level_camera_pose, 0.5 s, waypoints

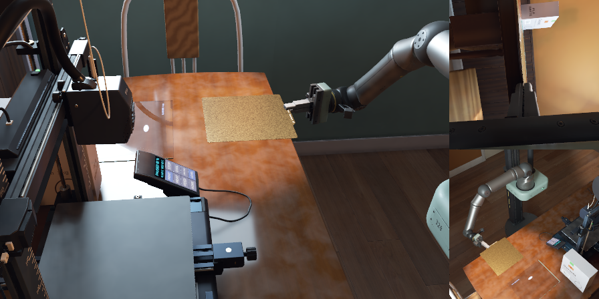R 190 645 1106, -95 0 -30, 0 -100 0, 0. Camera 646, 1 58 81, 100 -1 0
R547661526405500470500400500000

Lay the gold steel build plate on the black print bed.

R547656526405500470500400500000
